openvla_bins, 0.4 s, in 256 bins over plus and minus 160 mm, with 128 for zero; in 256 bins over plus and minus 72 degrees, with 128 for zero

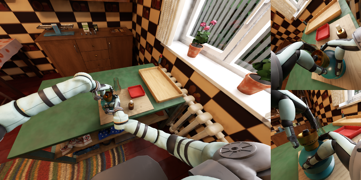R -180 72 617, -82 -8 56, 44 -71 54, 81, tips 12 -12 103, 18 89 104, 3 91 105. L -180 36 579, -6 68 73, -55 59 -59, 67, tips 12 1 105, 17 -79 105, 3 -79 105. Base. Camera 1327, 5 -67 -74

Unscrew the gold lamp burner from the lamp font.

128 128 128 128 128 128 239 128 129 128 128 128 128 128 128 128 128 127 128 124 185 190 193 128 125 128 128 131 128 128 132 128 128 128 128
